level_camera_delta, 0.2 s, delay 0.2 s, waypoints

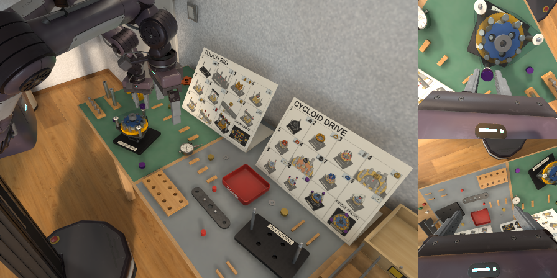R -109 469 630, 0 100 0, -45 0 89, 110. L -277 729 990, 1 100 0, -99 1 17, 31. Base. Camera 869, 0 68 73, 100 0 0

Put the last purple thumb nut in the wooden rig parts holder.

R500500500 L501501500501504500469 B500500500
